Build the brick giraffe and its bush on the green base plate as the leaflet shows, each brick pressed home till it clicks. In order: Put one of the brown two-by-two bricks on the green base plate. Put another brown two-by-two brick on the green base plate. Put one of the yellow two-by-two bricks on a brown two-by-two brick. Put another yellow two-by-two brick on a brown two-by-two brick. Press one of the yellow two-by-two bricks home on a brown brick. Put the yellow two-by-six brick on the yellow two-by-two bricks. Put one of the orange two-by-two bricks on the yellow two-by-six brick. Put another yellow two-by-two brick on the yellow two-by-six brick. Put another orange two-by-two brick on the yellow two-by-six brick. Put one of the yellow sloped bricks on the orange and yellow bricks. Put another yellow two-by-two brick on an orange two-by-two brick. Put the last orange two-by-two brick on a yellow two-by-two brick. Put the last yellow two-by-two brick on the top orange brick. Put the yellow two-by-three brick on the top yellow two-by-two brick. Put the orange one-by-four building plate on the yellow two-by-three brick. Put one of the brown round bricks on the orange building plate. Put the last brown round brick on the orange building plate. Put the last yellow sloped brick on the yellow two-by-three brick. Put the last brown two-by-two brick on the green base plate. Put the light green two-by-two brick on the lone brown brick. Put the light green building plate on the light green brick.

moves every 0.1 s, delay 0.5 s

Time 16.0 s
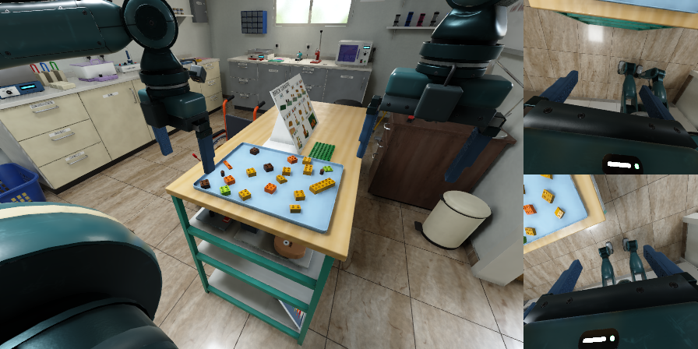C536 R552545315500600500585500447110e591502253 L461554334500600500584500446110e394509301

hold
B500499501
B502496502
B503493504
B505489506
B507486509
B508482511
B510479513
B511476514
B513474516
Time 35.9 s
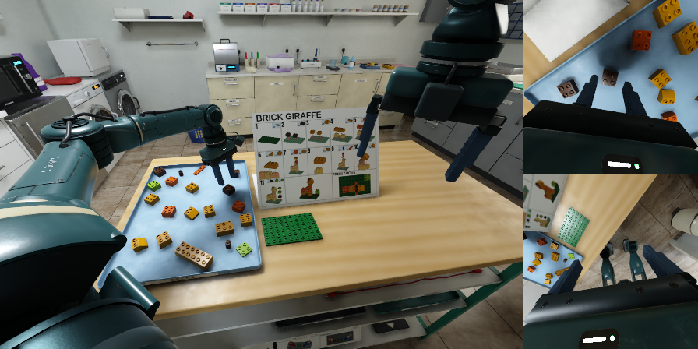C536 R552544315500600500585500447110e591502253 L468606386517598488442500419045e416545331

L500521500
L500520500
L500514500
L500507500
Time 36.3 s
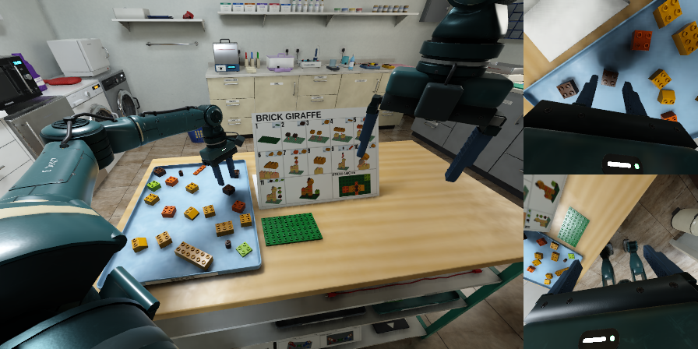C536 R552544315500600501585500447110e591502253 L468607386517598488442500418045e416545331

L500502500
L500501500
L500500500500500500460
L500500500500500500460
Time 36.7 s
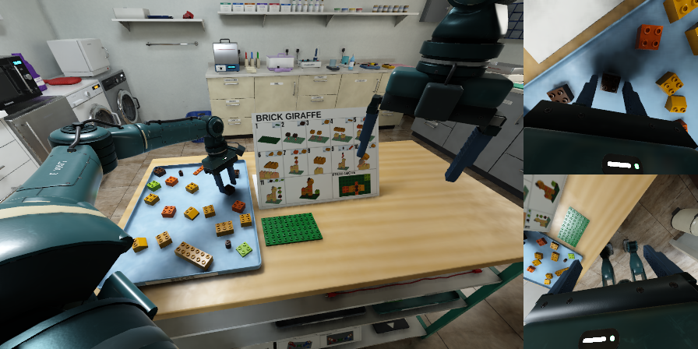C536 R552544315500600500585500447110e591502253 L468615386517598488442500418045e417547332

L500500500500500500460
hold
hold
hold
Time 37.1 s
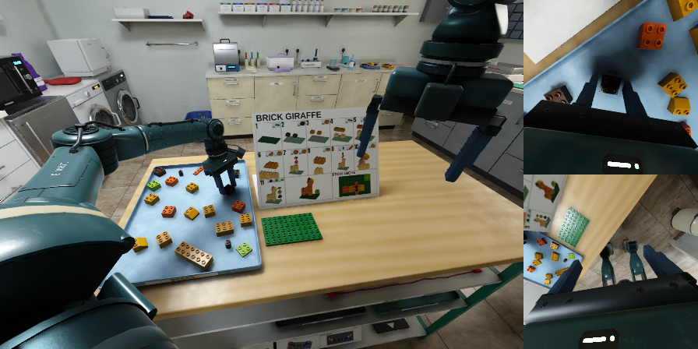C536 R552544315500600500585500447110e591502253 L468616386517598488442500418041e417548332

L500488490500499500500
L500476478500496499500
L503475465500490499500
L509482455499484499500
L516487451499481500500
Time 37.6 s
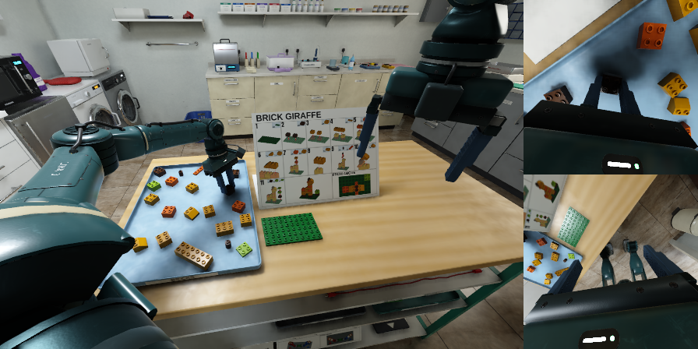C536 R552544315500600500585500447110e591502253 L468616386517598488442500418031e417548332

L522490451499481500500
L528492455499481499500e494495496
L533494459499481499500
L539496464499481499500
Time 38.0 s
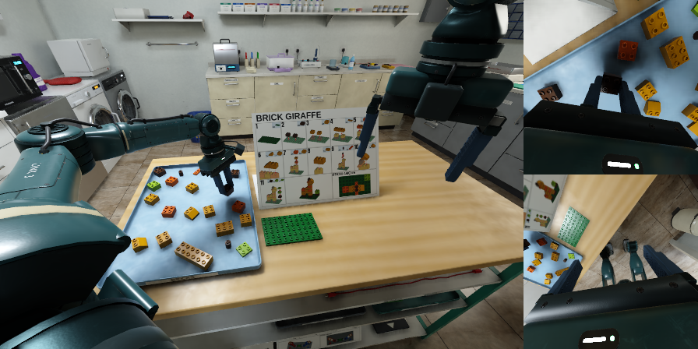C536 R552544315500600500585500447110e591502253 L469608374518598491451501413031e409545327

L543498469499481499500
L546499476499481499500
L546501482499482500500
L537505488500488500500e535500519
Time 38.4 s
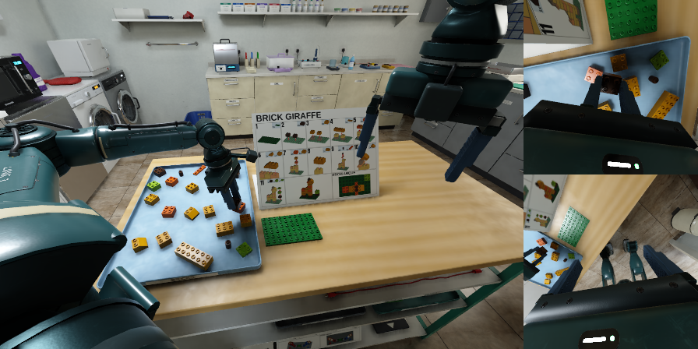C536 R552545315500600500585500447110e591502253 L479604354520598496478501402031e402544322

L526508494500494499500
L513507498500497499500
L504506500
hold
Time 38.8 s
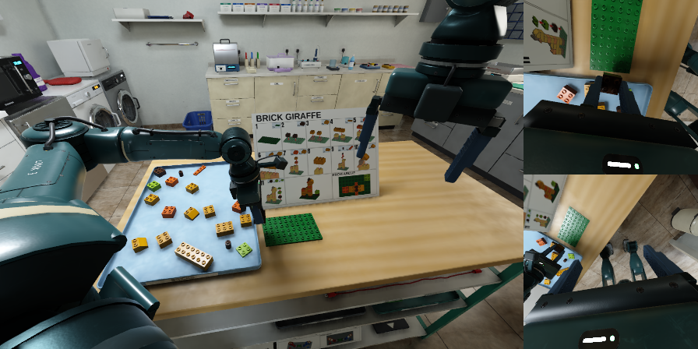C536 R552545315500600500585500447110e591502253 L498603342521598501506500400031e411544328

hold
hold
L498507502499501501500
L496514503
